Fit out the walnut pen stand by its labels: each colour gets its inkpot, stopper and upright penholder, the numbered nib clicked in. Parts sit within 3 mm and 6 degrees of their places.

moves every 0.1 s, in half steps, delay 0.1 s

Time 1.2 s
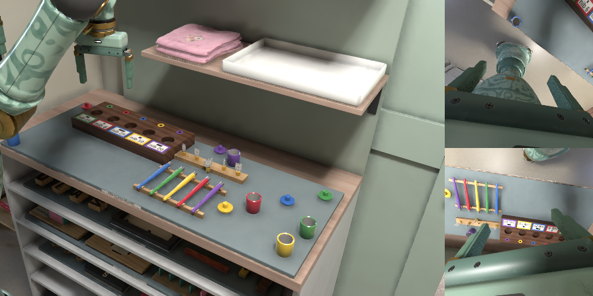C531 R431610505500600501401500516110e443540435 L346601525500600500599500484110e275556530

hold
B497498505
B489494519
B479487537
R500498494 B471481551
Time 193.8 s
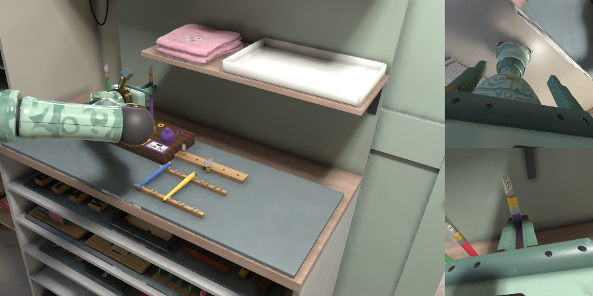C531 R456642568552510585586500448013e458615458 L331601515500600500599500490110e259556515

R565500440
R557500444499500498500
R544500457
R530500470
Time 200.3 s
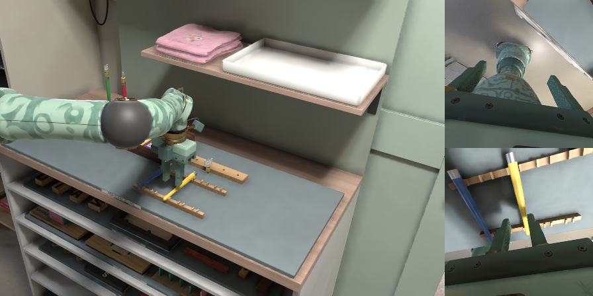C531 R476673488495600494586501449031e460595425 L331601515500600500599501490110e259556515

hold
hold
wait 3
R498500501
hold
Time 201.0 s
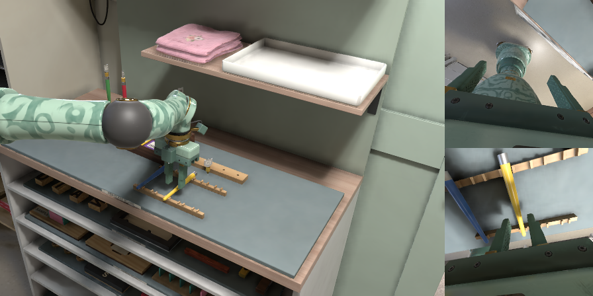C531 R476673487496600494586500448031e461595426 L331601515499600500599501490110e259556515

hold
hold
R512504517
R524508537
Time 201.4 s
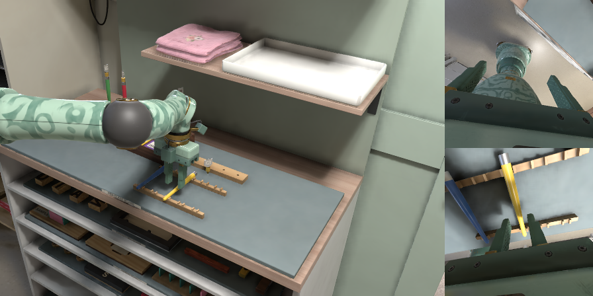C531 R477674489496600494586500448031e461596427 L331601515500600500599501490110e259556515

R528518544500498500500
R526522544
R520524534
R515520522
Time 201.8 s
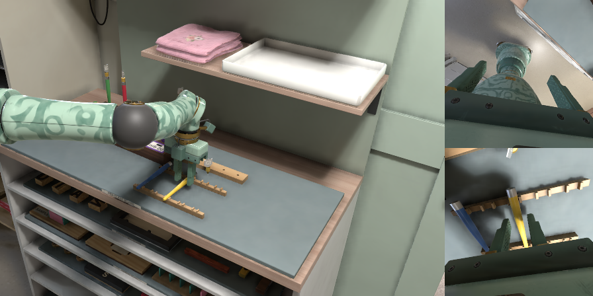C531 R483678498495600494586501449031e462602437 L331601515499600500599501490110e259556515

R508512510
hold
R500500500
hold
R498500500500500500470
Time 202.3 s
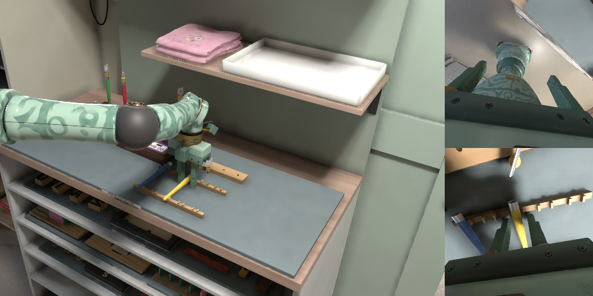C531 R484680499496600494586500449031e462604439 L331601515500600500599501490110e259556515

hold
hold
hold
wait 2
R498476500
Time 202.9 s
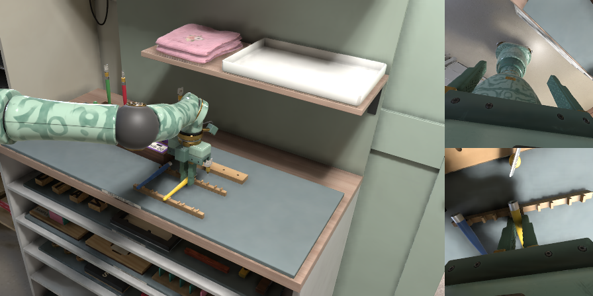C531 R484680499496600494586500449013e462604439 L331601515499600500599501490110e259556515

R493452502500500498500
R474436514508504494500
R452434527517506490500
R432438534522508487500
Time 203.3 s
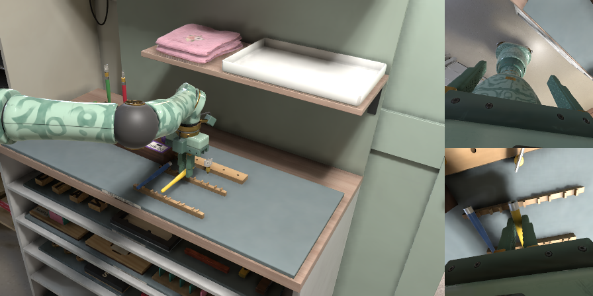C531 R480670501499600498585500448013e462600434 L331601515499600500599501490110e259556515

R418442539527508484500
R412446540527508482500
R410446539527510482500
R410446539527510482500
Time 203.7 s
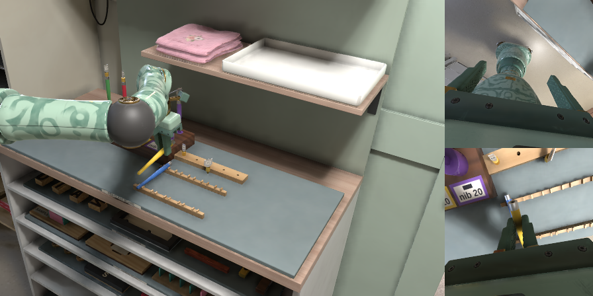C531 R463658509512598516582499442013e461596430 L331601515499600500599501490110e259556515

R412446540530508481500
R417446543530508479500
R422446546530508479500
R436448550531506477500
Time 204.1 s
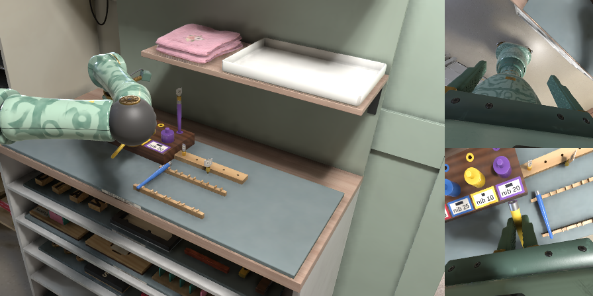C531 R442646519530588536577499437013e462600437 L331601515499600500599501490110e259556515

R448450551531504477500e496526573
R462452554531502477500
R476456556531498475500
R490464557529496474500
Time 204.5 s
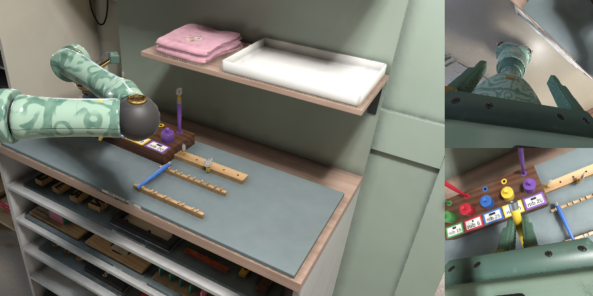C531 R434637529544574551576500435013e460605452 L331601515499600500599501490110e259556515

R504468559529496476500
R520472561531494477500
R532474560531492477500
R543478558531490477500
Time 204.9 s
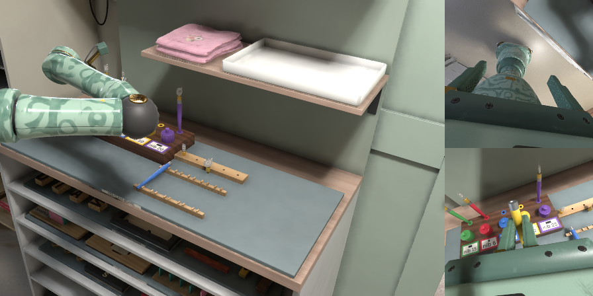C531 R437630542553552567578499438013e459609456 L331601515499600500599501490110e259556515

R549482560530490479500
R551486558530490479500
R550490556530490479500
R547512551528490480500
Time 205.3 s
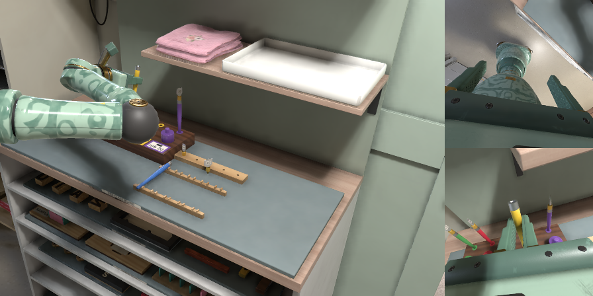C531 R447627555555528579582499443013e459610454 L331601515500600500599501490110e259556515

R543538544525490484500
R528562528517494490500
R514574512508496494500
R505564503
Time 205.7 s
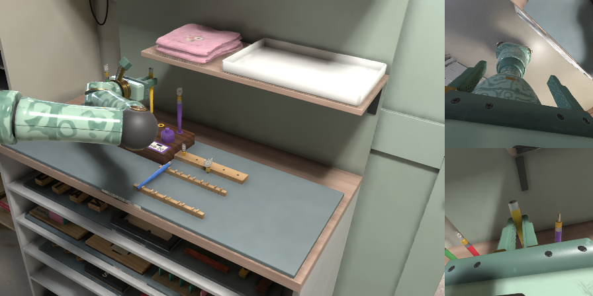C531 R454636563553510585585499447013e458616455 L331601515500600500599501490110e259556515

R502542499e496510507
R502522499e499502506
hold
hold
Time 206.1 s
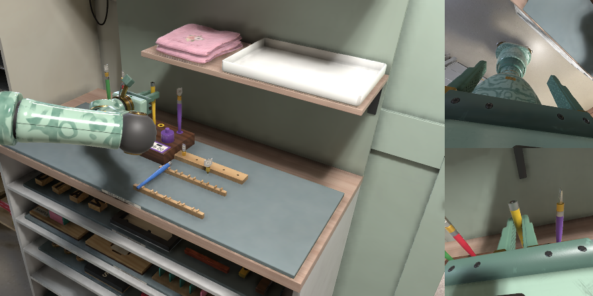C531 R455644564552509585585499448013e458617456 L331601515500600500599501490110e259556515

hold
hold
R508500510
R515502522
R519502530
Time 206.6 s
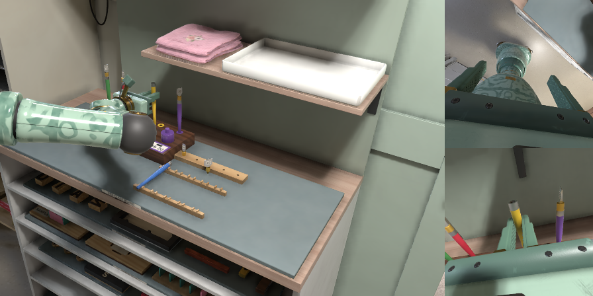C531 R456644566552509585585499448013e457618457 L331601515500600500599501490110e259556515

R518502527
R511502515
R503504503
R500508498
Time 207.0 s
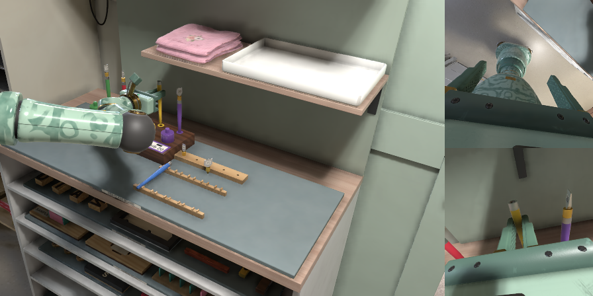C531 R459645570552509585585499448013e456619460 L331601515499600500599501490110e259556515

R500512498
R500514500
R498512500
R498508500
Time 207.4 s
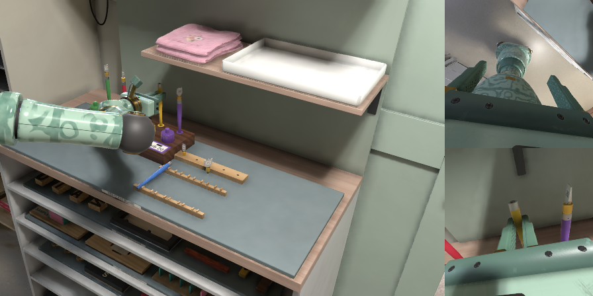C531 R459647570552509585585499448013e456620460 L331601515499600500599501490110e259556515

hold
hold
hold
hold
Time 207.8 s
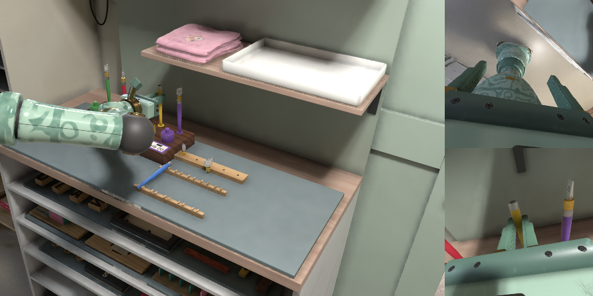C531 R459648570552509585585499448013e456620460 L331601515499600500599501490110e259556515

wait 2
R499516498
R499534498
R499536498
R500526498
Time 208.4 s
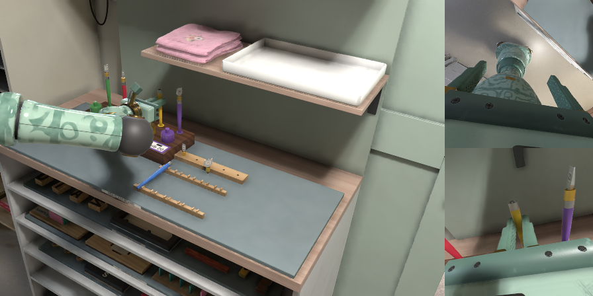C531 R459653570552509585585499448013e455623461 L331601515499600500599501490110e259556515

hold
R498502500
hold
hold
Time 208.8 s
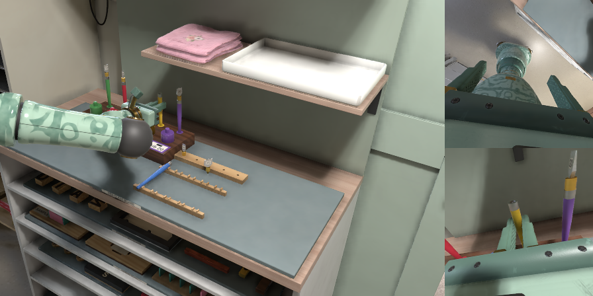C531 R459655570552509585585498448013e455623461 L331601515500600500599501490110e259556515

R499500498500500500518
hold
hold
R500498500
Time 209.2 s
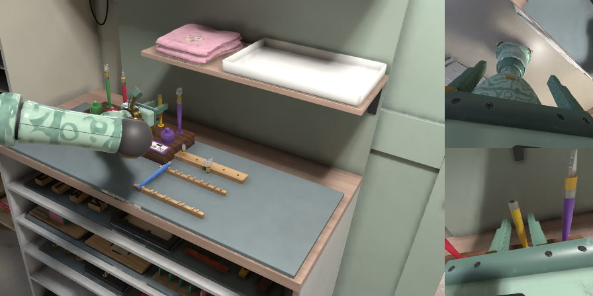C531 R459655570552509585585498448031e455623461 L331601515500600500599501490110e259556515

hold
hold
hold
Re500490506
Re503476513
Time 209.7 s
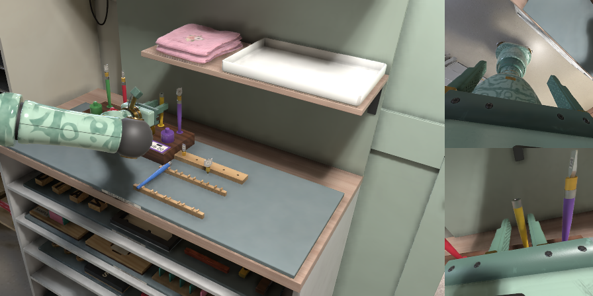C531 R459655570552509585585499448031e455623462 L331601515499600500599501490110e259556515

Re504468516
Re502470517
Re499472518
Re499468518
